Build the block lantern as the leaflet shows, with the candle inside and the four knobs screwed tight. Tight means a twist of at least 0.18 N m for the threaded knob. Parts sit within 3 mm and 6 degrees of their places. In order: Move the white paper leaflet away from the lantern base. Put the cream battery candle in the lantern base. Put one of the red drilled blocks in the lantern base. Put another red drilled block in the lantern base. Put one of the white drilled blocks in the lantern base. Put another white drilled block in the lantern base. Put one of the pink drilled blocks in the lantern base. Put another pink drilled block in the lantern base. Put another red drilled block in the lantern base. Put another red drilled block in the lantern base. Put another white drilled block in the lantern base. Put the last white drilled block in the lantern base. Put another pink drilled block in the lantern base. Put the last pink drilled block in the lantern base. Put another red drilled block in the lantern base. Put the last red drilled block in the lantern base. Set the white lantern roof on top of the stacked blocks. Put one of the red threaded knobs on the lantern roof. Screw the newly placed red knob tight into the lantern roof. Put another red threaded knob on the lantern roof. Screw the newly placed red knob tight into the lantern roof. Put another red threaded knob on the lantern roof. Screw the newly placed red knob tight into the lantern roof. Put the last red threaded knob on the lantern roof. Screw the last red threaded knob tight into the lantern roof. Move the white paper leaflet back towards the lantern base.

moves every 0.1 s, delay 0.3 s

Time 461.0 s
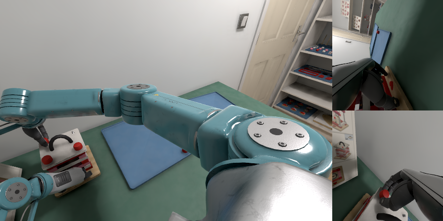C537 R395603344500600499444501583018t514529624i524562625m506563624e483558336 L422634325471586542419502441047t510495623i513411625m506457573e422575224 E441537

R500501500500477499500t500500499i500501500m500501500e518501522
R501501501500455500500t500498500i500502500
R501501501499447500500t499498500i500503500m500502500
R501502501499444499500t499498500i500503500m500502500
R500501501499442499500m500502500e528499523
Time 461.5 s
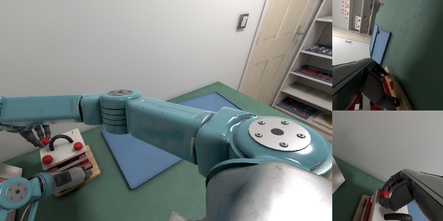C537 R394603344500600500464500593020t514528624i524563625m506564625e475557327 L423634325471586542419502441046t510495623i513411625m506457573e423575224 E441537

R500501501499445500500t500499500i500502500
R500500502499451501500t501500500i500502500m500502500e508496507
R500501502499455501500t502502500i500498500m501499500
R499500503499461500500t502501500i500499500m501500500
R498501501499468500500t501505500i500497500m500498500
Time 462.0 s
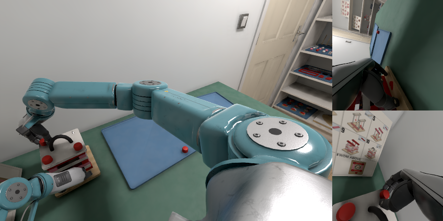C537 R395604344501600501402501520026t514526624i524566625m506566625e490558341 L422634325471586542419502441047t510495623i513411625m506457573e423575224 E441537

R498500501499471500500t500503500m500498500
R499501501500473500500t500502500m500499500
R499501501500491500500t500506498i500497499m500498499
R500501500500512500500t501511497i499494498m500496498
R501501501500524500500
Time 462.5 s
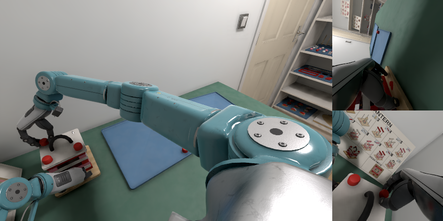C537 R395603345500600500409500458022t515528624i524565625m506565625e483556336 L422634325471586542419502441047t510495623i513411625m506457573e423575224 E441537

R500501500500528500500t502511497i499494498m500496499
R499501500500533500500
R499501500500539500500
R499501500500544500500i499494499
R499501500500548500500
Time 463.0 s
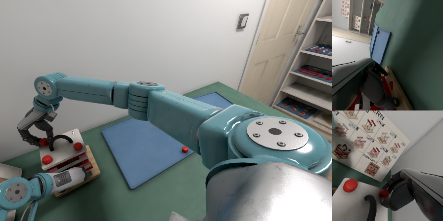C537 R395604344501600500401501485018t514530623i524563625m506563624e488558339 L423634325471586542419502441047t510495623i513411625m506457573e423575224 E441537

R498501500500551500500
R498501500500554500500
R498501500500556500500e466495471
R498500500500554500500
R498500500500551500500
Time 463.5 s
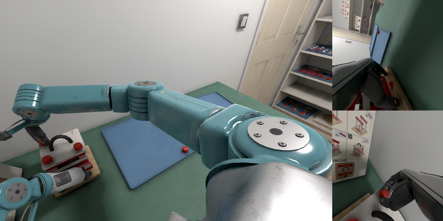C537 R395604344501600500423501564018t514530624i524563625m506563624e488558339 L422634325471586542419502441047t510495623i513411625m506457573e423575224 E441537

R499501500500538499500
R499501500500519499500t505512497
hold
hold
Rt504509498i499496499
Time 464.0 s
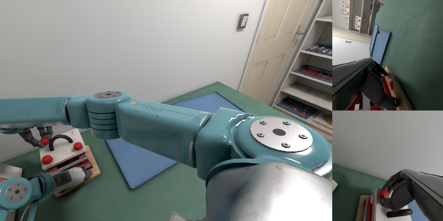C537 R395603344500600500492500600018t513529623i524562625m506563624e470555321 L423634325471586542419502441047t510495623i513411625m506457573e423575224 E441537

R498501499500497500500t501503500i500499500m500499500
R498501499500481500500t500499500i500501500m500501500
R499501500499463499500t500499500i500501500m500502500e529505538
R500502500498451499500t500498500i500502500m500502500
R501502500498446499500t500498500
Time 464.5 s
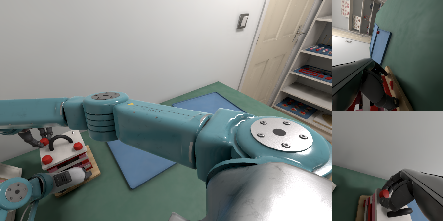C537 R395603344500600501492499600019t514529624i524563625m506563625e469555320 L422634325471586542419502441047t510495623i513411625m506457573e423575224 E441537

R501502500499444500500e535502531
R500501501499443500500t500499500
R500501502499446500500e517496514
R499501502498452500500m500500499
R499500502499457501500t501501501i500498500m500501501
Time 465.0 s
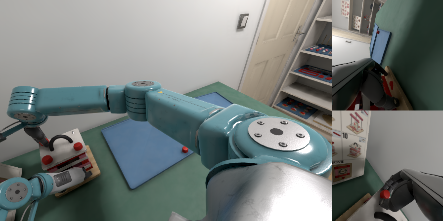C537 R395604344501600501416500554024t514526624i524565626m506566625e486557338 L422634325471586542419502441047t510495623i513411625m506457573e423575224 E441537

R499500502499463501500t501501500m500500501
R499501502499468500500t502506499i500497499m500498500
R499501501499470499500t501503500i500499500m500497500
R499501501500474500500t501504499i500497499m500498499
R499501501500492500500t500508498i499495499m500497499
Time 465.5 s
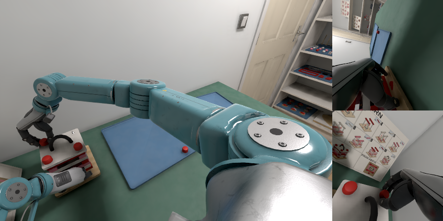C537 R395604344500600500401500483024t514527624i524564626m506567625e488557340 L423634325471586542419502441047t510495623i513411625m506457573e423575224 E441537

R500500501501514500500t500513497i499493498m500496498
R500500501501526500500i499495499
R500501500500529500500t501512497i499494499m500496499e523501518
R499501500500534500500t501510497
R499501500500539500500t501509498i499495499m500496499
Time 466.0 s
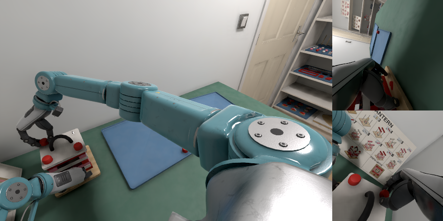C537 R395604344501600500406501466018t515530624i524563625m506564625e483556336 L423634325471586542419502441047t510495623i513411625m506457573e423575224 E441537

R499501500499543501500t501506499i499496499m500498500
R499501500499547500500t502504499i500497499m500499499
R499501500500551500500t502503499i500498499
R499501500500554500500t502502499i500499499m500499499
R499501500500556500500t502501500
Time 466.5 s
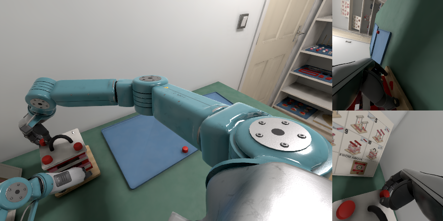C537 R395604344500600500406500533018t514530624i524562626m506564625e491555342 L423634325471586542419502441047t510495623i513411625m506457573e423575224 E441537

R499501500500554499500t502505499i499497499m500498499
R499500500500550499500t502508498i499496499m500496499
R500500500500525499500t501504499i500498500m500498500
R500501500500487499500t499500500i500501500m500501500
R500501501500460499500t500498500i500501500e531503536
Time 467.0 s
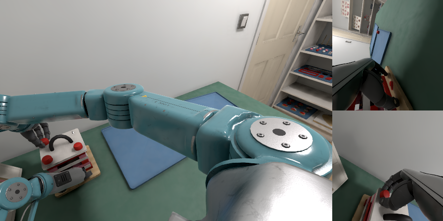C537 R394604344500600499473501596019t515529624i524562625m506565625e477555330 L423634325471586542419502441047t510495623i513411625m506457573e423575224 E441537

R501501501500449500500t499497500i500503500m500502500
R501501500499445500500i500503500m500503500
R501502501499444499500t500498500m500501500
R500501501499445500500i500503500e521496517
R499501501499450500500
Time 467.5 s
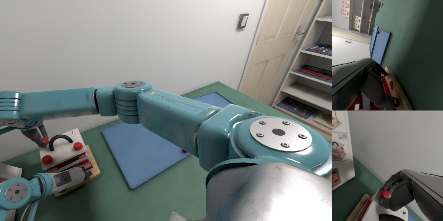C537 R395604344500600501435500576023t514527624i524564625m506566625e481555334 L423634325471586542419502441047t510495623i513411625m506457573e423575224 E441537

R499500502499455501500m500501500
R499501502498460500500t501504500i500496500m500497500
R499500502499466500500i499498500m500499500
R499501501500470500500t501501500
R499501502500471500500t500501500i499500500
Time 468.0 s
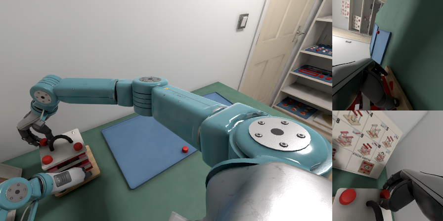C537 R395604344501600501400501495027t514526624i524568625m506567625e490556342 L422634325471586542419502441047t510495623i513411625m506457573e423575224 E441537

R499501501500482500500t500505499i500497500m500498500
R499501500500504500500t501510498i500494499m500495499
R500501501500521500500t501513496i500494498m500494498
R500501500500527500500e524501520
R499501500500531500500t502512497i499494498m500494498
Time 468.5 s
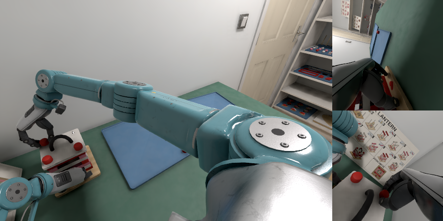C537 R395604344501600500411501454021t515528624i523564625m506565625e481555334 L423634325471586542419502441047t510495623i513411625m506457573e423575224 E441537

R499501499500536500500e514500510
R499500500500541500500e507507503
R499501500500545500500i499495499
R499501500500549500500
R499501500500553500500t503510497m499495498
